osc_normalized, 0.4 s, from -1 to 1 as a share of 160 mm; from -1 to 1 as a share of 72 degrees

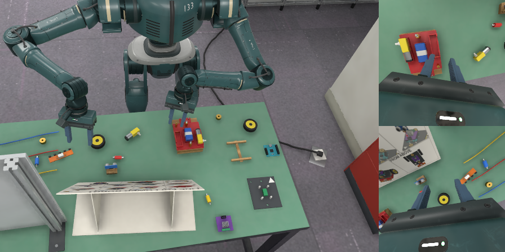R 455 -354 157, 31 -9 -95, -28 -96 0, 61. L 381 -2 104, 27 -17 -95, -36 -93 6, 36. Base. Camera 1108 -184 1194, -53 17 -83, 17 98 9

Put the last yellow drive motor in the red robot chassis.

[-0.002, -0.008, 0.001, 0.000, 0.000, 0.000, -0.11, -0.171, -0.657, -0.087, 0.013, -0.043, -0.325, 0.35, 0.000, 0.000, 0.000]
